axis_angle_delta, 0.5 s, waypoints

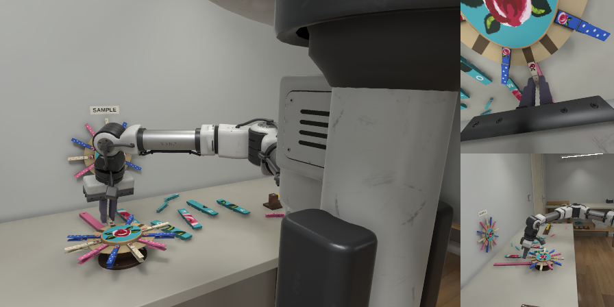R 860 112 63, 31 2 -95, -4 100 0, 9. Base. Camera 33 285 398, 81 -54 -20, -55 -83 2

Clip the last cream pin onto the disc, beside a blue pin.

position: -1.5 -0.1 0.0; rotation: -0.05 0.98 0.17 0.8; gripper: 0.0
base: 0.0 0.0 0.0
